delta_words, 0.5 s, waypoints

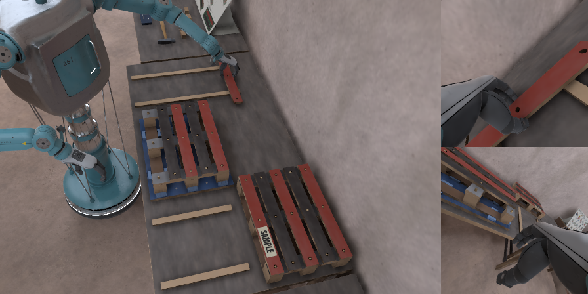R -418 1098 735, 0 100 1, 98 0 -18, 70, tips 15 4 125, 21 89 126, 4 89 125. L 101 1219 1460, 0 100 0, -97 0 -24, 41, tips 16 -18 124, 21 -73 125, 4 -74 125. Base. Camera 1245, 4 78 63, 100 -5 0

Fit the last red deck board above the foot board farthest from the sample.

R close 1t500500500i500500500m500500500 L up 9 near 1 close 16t501476494i500515497m500510498 B500500500
